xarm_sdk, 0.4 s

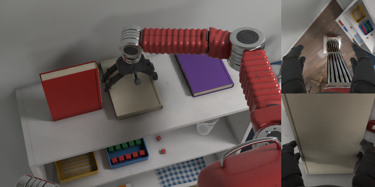R 527 -463 35, 7 -6 -100, 71 71 1, 126, tips 19 -85 139, 18 86 139, -18 86 139, -18 -86 139. L 411 118 230, 0 0 -100, 0 -100 0, 126, tips 18 74 147, 18 -74 147, -18 -74 147, -18 74 147. Camera 108 287 1292, 24 -48 -84, -88 -47 1
right.set_servo_cartesian([527.2, -463.0, 34.5, 179.5, 5.4, 135.1])
right.set_gripper_position(850)
right.move_thumb(18.6, -85.2, 139.1)
right.move_index(18.4, 86.5, 138.5)
right.move_middle(-18.4, 86.3, 138.8)
right.move_ring(-18.4, -85.8, 138.8)
left.set_servo_cartesian([410.6, 118.5, 229.7, -179.9, 0.2, 0.0])
left.set_gripper_position(850)
left.move_thumb(18.4, 74.0, 146.6)
left.move_index(18.4, -74.1, 146.5)
left.move_middle(-18.4, -74.1, 146.5)
left.move_ring(-18.4, 74.1, 146.5)

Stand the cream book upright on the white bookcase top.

right.set_servo_cartesian([518.6, -457.1, 76.8, 179.4, 22.5, 135.0])
right.move_thumb(18.6, -61.4, 147.9)
right.move_index(18.4, 49.5, 149.5)
right.move_middle(-18.4, 50.7, 149.6)
right.move_ring(-18.4, -47.3, 150.4)
left.set_servo_cartesian([409.2, 119.3, 230.2, -180.0, 0.0, 0.0])
